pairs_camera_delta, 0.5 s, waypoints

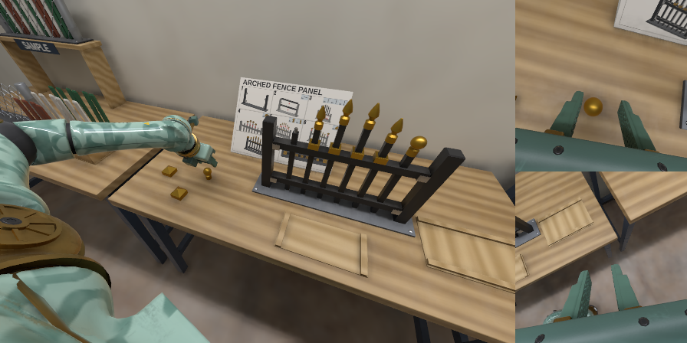R 548 188 30, 29 34 89, 82 40 -42, 28. L -177 -34 712, 17 30 94, 94 24 -25, 47. Base. Head 35 44. Camera 550, 0 -72 -69

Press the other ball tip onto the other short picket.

R: position x=+0 y=+0 z=+0 | L: position x=-5 y=+1 z=+6 rotation rx=+0.0 ry=+0.0 rz=-0.2 | base forward=+0 left=+0 turn_left=+0.0
